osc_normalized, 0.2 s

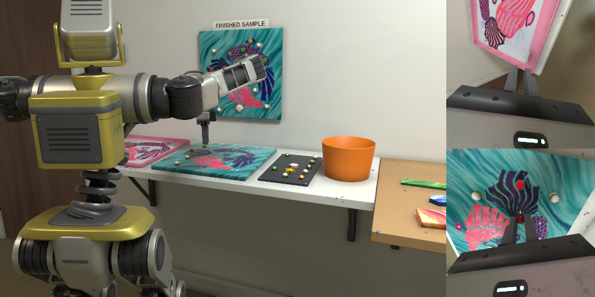R 514 -208 66, 0 -1 -100, 100 1 0, 16. L 445 282 131, 54 -20 -82, -77 28 -57, 14. Base. Camera -869 -394 416, 96 8 -27, 8 -100 -2

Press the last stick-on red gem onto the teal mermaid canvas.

[-0.001, 0.002, -0.030, 0.000, 0.000, 0.000, 1.00, 0.000, 0.000, 0.000, 0.000, 0.000, 0.000, 0.74, 0.000, 0.000, 0.000]
